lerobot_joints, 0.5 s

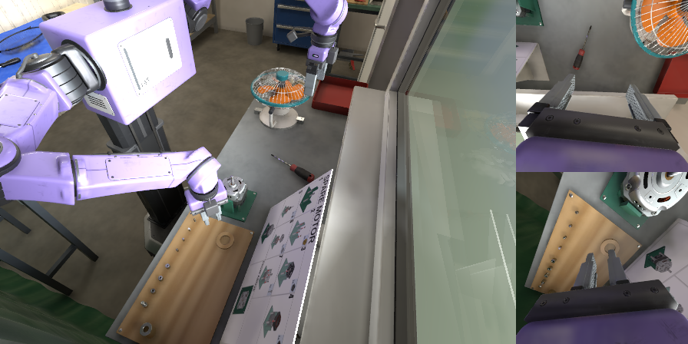R joints 104 57 55 116 -71 -77 117, 435 -232 115, 0 1 -100, 60 80 1, 24. L joints 151 0 2 93 17 -68 21, 537 236 310, 0 0 -100, 0 100 0, 94. Torso joints 827. Base. Camera 721 -513 755, -29 58 -76, 89 46 1
{"right_j1.pos": 103.7, "right_j2.pos": 56.9, "right_j3.pos": 55.3, "right_j4.pos": 116.3, "right_j5.pos": -71.4, "right_j6.pos": -77.5, "right_j7.pos": 116.5, "right_grip.pos": 26, "left_j1.pos": 150.5, "left_j2.pos": 0.5, "left_j3.pos": 1.9, "left_j4.pos": 92.8, "left_j5.pos": 17.1, "left_j6.pos": -67.8, "left_j7.pos": 20.8, "left_grip.pos": 100, "t1.pos": 827.4, "forward.pos": 0.0, "left.pos": 0.0, "turn_left.pos": 0.0}

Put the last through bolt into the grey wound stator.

{"right_j1.pos": 106.5, "right_j2.pos": 82.3, "right_j3.pos": 50.1, "right_j4.pos": 118.7, "right_j5.pos": -76.8, "right_j6.pos": -80.9, "right_j7.pos": 97.5, "right_grip.pos": 26, "left_j1.pos": 150.6, "left_j2.pos": 0.4, "left_j3.pos": 1.9, "left_j4.pos": 92.8, "left_j5.pos": 17.1, "left_j6.pos": -67.8, "left_j7.pos": 20.8, "left_grip.pos": 100, "t1.pos": 827.3, "forward.pos": 0.1, "left.pos": 0.0, "turn_left.pos": 0.0}
